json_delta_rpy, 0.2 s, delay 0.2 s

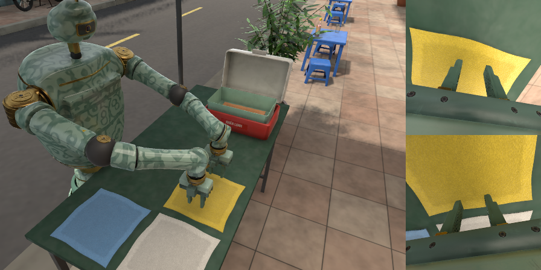R 615 -83 55, 0 1 -100, 100 1 0, 40. L 623 95 54, 0 1 -100, 100 0 0, 40. Base. Camera 911 -693 854, -33 74 -59, 91 42 2

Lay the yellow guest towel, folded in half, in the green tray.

{"right": {"position": {"x": -0.1, "y": -0.4, "z": -12.9}}, "left": {"position": {"x": 0.4, "y": 0.2, "z": -12.6}}}
